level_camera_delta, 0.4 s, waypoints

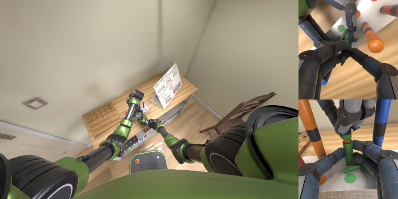R -125 875 425, -59 11 80, 81 0 59, 7, tips 0 -12 144, 12 13 146, -12 12 146. L -132 825 430, 10 99 -1, -97 10 21, 3, tips 0 10 144, 12 -10 146, -12 -10 146. Base. Camera 939, 0 84 54, 100 0 0

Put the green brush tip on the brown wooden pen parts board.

R500500500500500500493t500517492i500484493m500483492 L501482499500500500497t500489495i500508497m500510495 B500500500
